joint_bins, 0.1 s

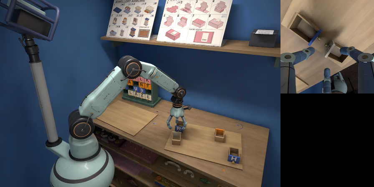R joints 33 40 88 2 49 124, 462 -312 101, -2 -1 -100, -93 -37 2, 71, tips 0 -43 146, 38 22 146, -37 21 146. Torso joints 307. Base. Camera -456 -702 871, 72 52 -47, 56 -83 -6

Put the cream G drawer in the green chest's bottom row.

131 128 133 140 120 115 128 128 128 128 128 128 128 128 128 128 128 128 128 128
